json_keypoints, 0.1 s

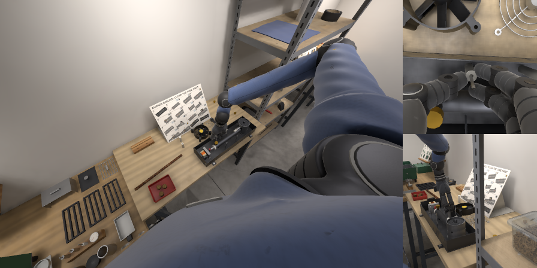R 578 -362 904, 12 -3 -99, 23 -97 6, 3, tips 0 -14 176, 15 15 178, -15 9 175. Base. Head -24 55. Camera 123 -38 1725, 52 -23 -82, -41 -91 0
{"arm": {"points": [563.3, -358.1, 1022.9, 575.3, -350.4, 903.2, 580.7, -373.1, 904.5], "thumb": [0.0, -13.9, 175.9], "index": [15.2, 14.8, 178.1], "middle": [-15.2, 9.3, 175.2]}, "base": [0.0, 0.0, 0.000], "head": [-0.417, 0.957]}

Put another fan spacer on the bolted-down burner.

{"arm": {"points": [563.7, -358.0, 1022.7, 576.0, -350.5, 903.1, 581.2, -372.4, 904.4], "thumb": [0.0, -14.9, 175.9], "index": [15.2, 15.8, 178.1], "middle": [-15.2, 9.6, 175.5]}}
